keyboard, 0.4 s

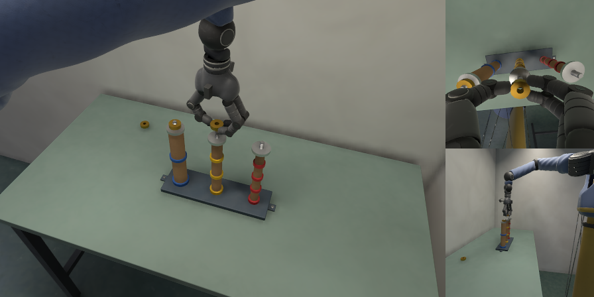R -3 575 652, 1 100 0, 88 -1 -47, 25, tips 0 -26 158, 15 21 160, -15 23 160. Base. Camera 859, 2 71 71, 100 -2 0

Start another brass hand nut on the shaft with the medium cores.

> f9 k1 j1 x15
